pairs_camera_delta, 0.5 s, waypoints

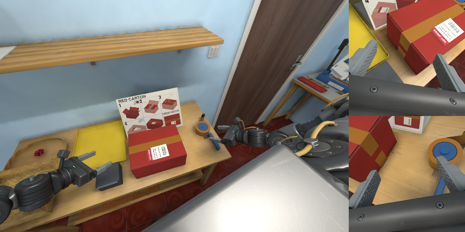R 235 97 744, -65 -1 76, 62 -58 52, 90. L -319 186 568, 39 -15 91, 88 35 -32, 90. Base. Head -28 48. Camera 824, 0 -67 -74

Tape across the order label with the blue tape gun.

done
